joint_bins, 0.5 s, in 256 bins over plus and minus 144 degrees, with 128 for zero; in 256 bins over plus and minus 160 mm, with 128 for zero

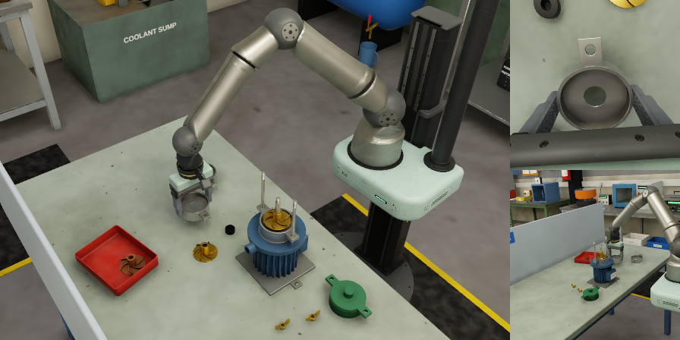R joints 39 44 24 95 -24 46 -91, 557 -204 49, 0 0 -100, 100 -5 0, 86. Torso joints 461. Base. Camera 1121 710 1117, -49 -57 -66, -76 65 1

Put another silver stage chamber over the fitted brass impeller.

129 118 132 127 133 139 127 175 128 128 128 128
